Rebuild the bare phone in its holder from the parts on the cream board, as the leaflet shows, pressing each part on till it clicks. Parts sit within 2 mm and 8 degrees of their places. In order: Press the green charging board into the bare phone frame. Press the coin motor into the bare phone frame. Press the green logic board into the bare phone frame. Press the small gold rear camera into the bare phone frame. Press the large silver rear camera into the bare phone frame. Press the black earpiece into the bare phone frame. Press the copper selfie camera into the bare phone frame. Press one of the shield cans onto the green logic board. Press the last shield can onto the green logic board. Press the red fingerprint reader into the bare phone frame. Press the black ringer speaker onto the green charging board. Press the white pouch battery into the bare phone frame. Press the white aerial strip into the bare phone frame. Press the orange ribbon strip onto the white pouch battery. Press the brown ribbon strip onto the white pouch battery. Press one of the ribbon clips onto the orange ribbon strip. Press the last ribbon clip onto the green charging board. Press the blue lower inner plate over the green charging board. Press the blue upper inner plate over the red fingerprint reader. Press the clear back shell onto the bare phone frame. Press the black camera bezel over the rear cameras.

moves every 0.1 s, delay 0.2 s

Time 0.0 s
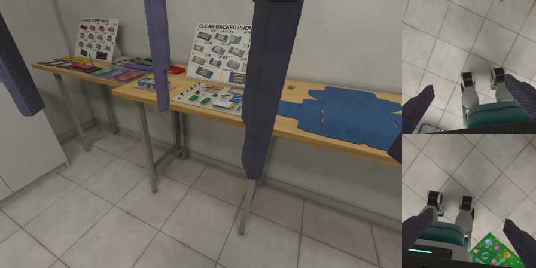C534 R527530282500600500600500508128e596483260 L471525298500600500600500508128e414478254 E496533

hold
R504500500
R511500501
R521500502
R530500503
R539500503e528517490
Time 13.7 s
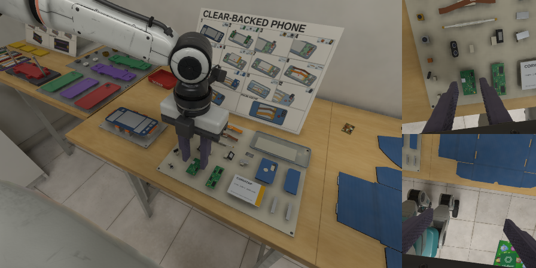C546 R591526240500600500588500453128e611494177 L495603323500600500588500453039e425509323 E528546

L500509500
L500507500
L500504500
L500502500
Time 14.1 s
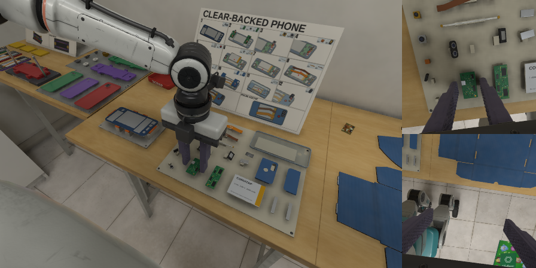C546 R591526240500600500588500453128e611494177 L495607323500600500588500453039e425511324 E528546

hold
hold
L500500500500500500485
hold
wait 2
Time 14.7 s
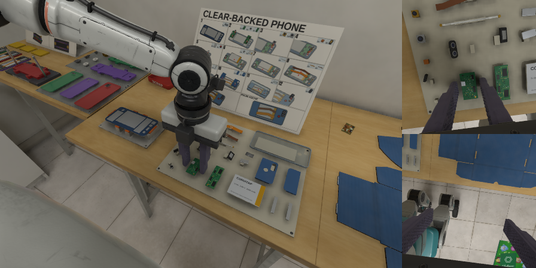C546 R591526240500600500588500453128e611494177 L495607323500600500588500453039e425511324 E528546

hold
hold
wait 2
L500493500
L500485501
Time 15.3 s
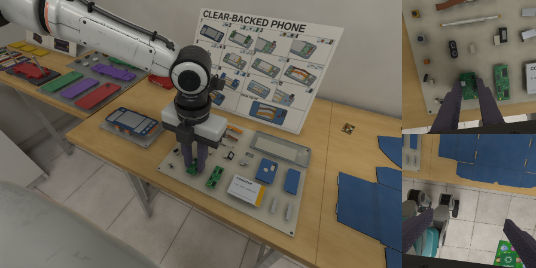C546 R591526240500600500588500453128e611494177 L495607323500600500588500453026e425511324 E528546

L497477502
L493471505
L481472513e476493489
L470477522500500500500e467499487
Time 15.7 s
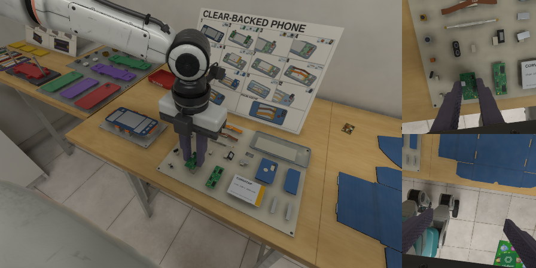C546 R591526240500600500588500453128e611494177 L494600323500600500588500453026e423509323 E528546

L462487527e461513489
L457496529e460523489
L456500531
L456500531
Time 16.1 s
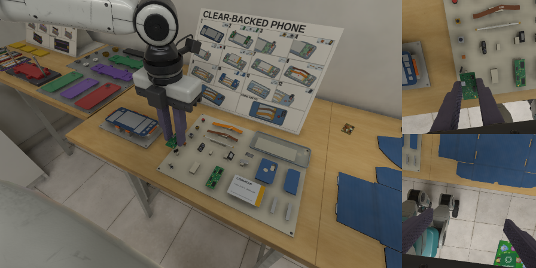C546 R591526240500600500588500453128e611494177 L478592335501600500588499453026e405514316 E528546

L456500531
L456501531
L456500532
L457500531
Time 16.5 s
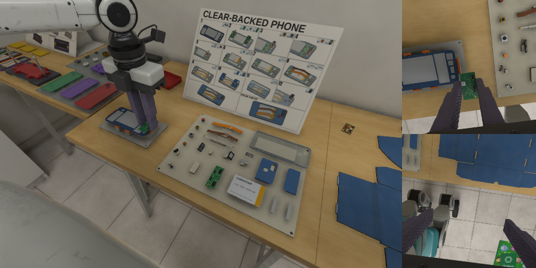C546 R591526240500600500588500453128e611494177 L461591347501600500588499453026e396520312 E528546

L457501531
L458502530
L462506527
L469511522
